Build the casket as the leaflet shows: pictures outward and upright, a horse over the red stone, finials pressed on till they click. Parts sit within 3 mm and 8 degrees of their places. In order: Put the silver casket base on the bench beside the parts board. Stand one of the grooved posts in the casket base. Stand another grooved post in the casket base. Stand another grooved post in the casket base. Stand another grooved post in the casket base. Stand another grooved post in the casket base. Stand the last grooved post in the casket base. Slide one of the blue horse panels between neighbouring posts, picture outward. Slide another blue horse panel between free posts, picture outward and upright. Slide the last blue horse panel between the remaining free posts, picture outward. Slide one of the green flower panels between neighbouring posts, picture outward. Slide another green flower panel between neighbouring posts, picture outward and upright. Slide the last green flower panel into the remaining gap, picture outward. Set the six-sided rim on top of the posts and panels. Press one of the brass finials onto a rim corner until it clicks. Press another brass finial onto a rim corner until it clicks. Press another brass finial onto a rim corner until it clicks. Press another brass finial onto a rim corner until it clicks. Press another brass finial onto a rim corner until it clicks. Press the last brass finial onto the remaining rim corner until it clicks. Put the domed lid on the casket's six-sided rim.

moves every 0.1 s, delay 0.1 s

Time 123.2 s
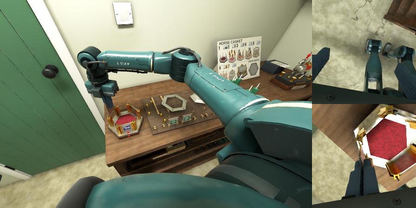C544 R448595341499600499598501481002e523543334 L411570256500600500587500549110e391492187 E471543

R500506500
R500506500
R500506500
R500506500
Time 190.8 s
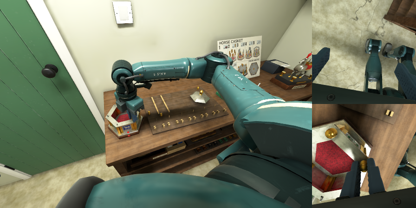C544 R476600327500600501575501434013e550547338 L410569256500600500587500549110e392492187 E471543

R500501500
R500503500
R500505500
R500505500
R500505500
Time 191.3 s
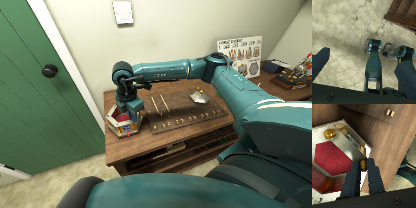C544 R476601327500600501575501434013e550548338 L410569256500600500587500549110e392492187 E471543

R500505500
R500507500
R500509500
R500510500
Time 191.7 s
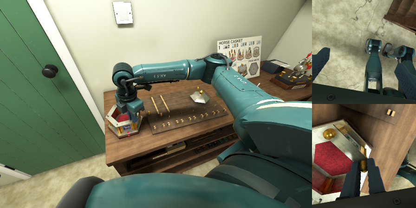C544 R475602327499600501575501434013e550548338 L410569256500600500587500549110e391492187 E471543

R500509500
R500508500
R500507500
R500504500
R500502500
R500500500
